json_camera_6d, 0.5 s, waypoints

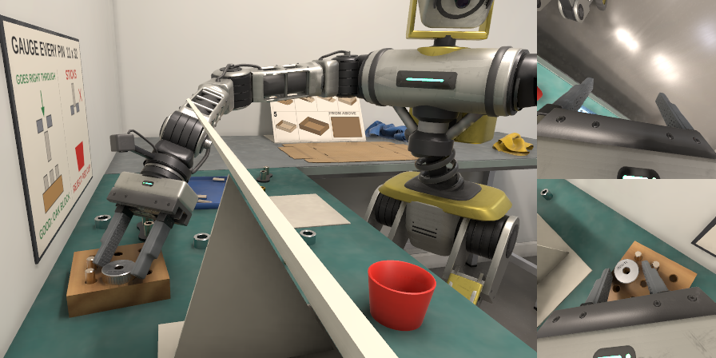R -191 109 497, -30 85 -44, -92 -13 36, 53. L 501 57 345, -3 96 28, 71 22 -67, 110. Base. Camera 1096, 3 -96 -28
{"right": {"position": [-0.191, 0.109, 0.497], "rotation": [-0.251, -0.510, -0.823, -0.922, -0.133, 0.364], "gripper": 0.053}, "left": {"position": [0.501, 0.057, 0.345], "rotation": [0.700, -0.178, 0.691, 0.713, 0.215, -0.667], "gripper": 0.110}, "base": [0.000, 0.000, 0.000]}

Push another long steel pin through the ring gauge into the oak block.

{"right": {"position": [-0.190, 0.101, 0.495], "rotation": [-0.276, -0.489, -0.827, -0.911, -0.140, 0.387], "gripper": 0.052}, "left": {"position": [0.501, 0.057, 0.345], "rotation": [0.700, -0.178, 0.691, 0.713, 0.215, -0.667], "gripper": 0.110}, "base": [0.000, 0.000, 0.000]}
